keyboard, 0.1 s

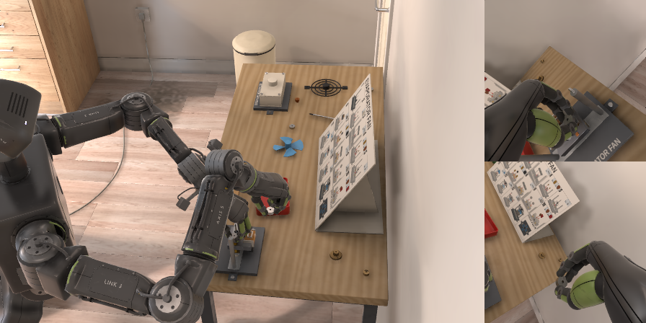R -7 1045 1034, 0 100 0, 90 0 43, 11, tips 14 35 125, 24 61 125, 6 61 125, -10 43 56, -22 42 51. L -107 1239 1135, 0 100 1, -92 -1 40, 9, tips 19 -36 124, 24 -61 125, 5 -58 124, -10 -41 61, -21 -40 55. Base. Camera 2193, -4 65 76, 100 7 0

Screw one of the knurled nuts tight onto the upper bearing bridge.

R> x11 L> e8 x9 index 0 1 -1
